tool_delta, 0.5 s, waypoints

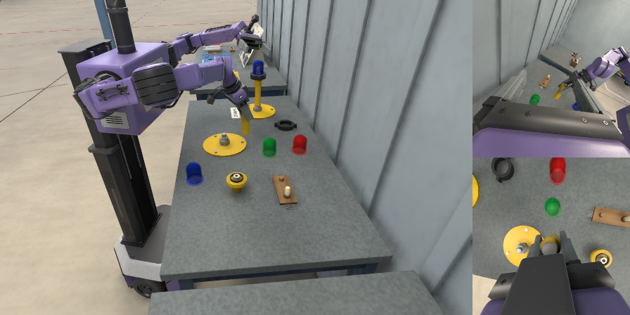R 27 454 964, 39 90 18, 42 0 -91, 35. L 80 270 1188, 32 20 -93, -91 -22 -36, 94. Base. Camera 1418, -2 56 83, 100 3 0

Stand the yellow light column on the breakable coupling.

R464367500512501476490 L500500500 B500500500
